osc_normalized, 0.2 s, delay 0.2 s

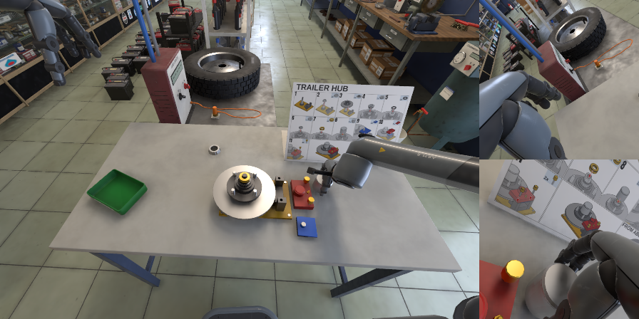R 521 -318 894, 0 0 -100, 91 -41 0, 70, tips 17 4 124, 28 92 125, 6 90 125, -13 40 66. L 529 296 1316, 0 0 -100, -100 0 0, 96, tips 17 13 122, 29 -106 123, 6 -107 125, -18 -107 121. Head -2 49. Camera 128 -3 1480, 66 -2 -75, -4 -100 0

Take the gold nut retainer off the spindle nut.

[0.001, 0.000, 0.112, 0.000, 0.000, 0.000, -0.14, 0.001, 0.050, 0.001, -0.008, -0.040, 0.000, 0.000, -0.049, 0.002, 0.001, 0.001, 0.006, 0.000, 0.000, 0.000, 0.000, 0.000, 0.000, -1.00, 0.000, 0.000, 0.000, 0.000, 0.000, 0.000, 0.000, 0.000, 0.000, 0.000, 0.000, 0.000, 0.000, 0.000]
